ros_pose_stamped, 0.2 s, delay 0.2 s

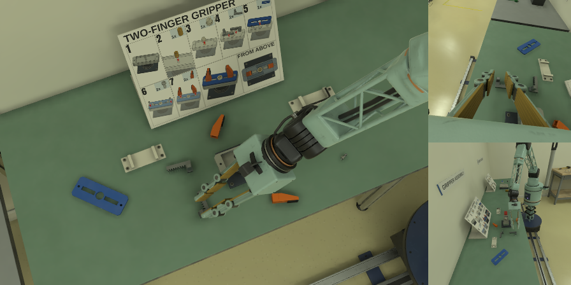R 858 496 84, 41 56 -72, 81 -59 0, 34. Base. Camera 680 740 1244, 20 -31 -93, -85 -52 -1
pose: {position: {x: 0.8577, y: 0.4962, z: 0.0835}, orientation: {x: -0.826, y: -0.418, z: -0.336, w: 0.172}}
gripper: {position: 0.0336}
base: {forward: 0.0000, left: 0.0000, turn_left: 0.000}

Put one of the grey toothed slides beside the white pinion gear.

pose: {position: {x: 0.8575, y: 0.4981, z: 0.0809}, orientation: {x: -0.817, y: -0.427, z: -0.344, w: 0.178}}
